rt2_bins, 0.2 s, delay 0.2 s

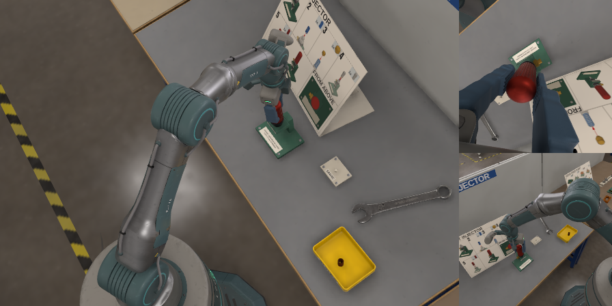R 512 406 171, -1 0 -100, 56 83 0, 38. Base. Camera 347 -415 1680, -1 43 -90, 94 -31 -16

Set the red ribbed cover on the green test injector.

0 130 122 128 127 128 43 173 128 128 128
